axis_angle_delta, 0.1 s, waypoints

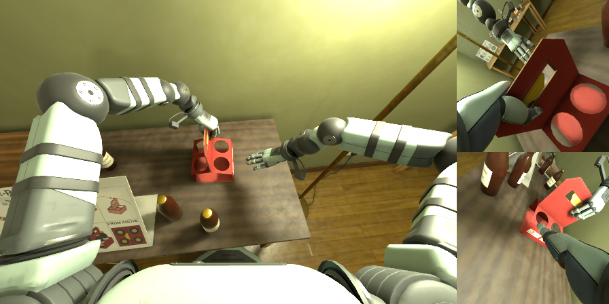R 438 -155 128, -6 -13 -99, 35 93 -14, 25, tips 47 87 62, 22 121 81, 3 128 86, -14 120 85. L 555 76 170, 0 10 -100, 14 99 10, 0, tips 13 -37 103, 17 -48 105, 4 -47 102, -10 -45 101. Base. Head 0 57. Camera 125 -1 734, 54 0 -84, 0 -100 0

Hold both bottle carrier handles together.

right position: 6.0 1.0 -6.0; rotation: -0.79 0.22 0.58 2.4; gripper: 2.4; thumb: 0.0 0.0 0.0; index: 0.0 0.0 -0.1; ring: -0.1 0.0 0.0
left position: -0.2 0.6 -1.2; rotation: 0.35 0.60 -0.72 0.4; thumb: 0.2 -2.5 -1.4; index: 0.0 1.7 -0.9; middle: 0.0 0.7 -0.4; ring: 0.0 0.1 0.0
base: 0.0 0.0 0.0
head: -0.9 -0.9
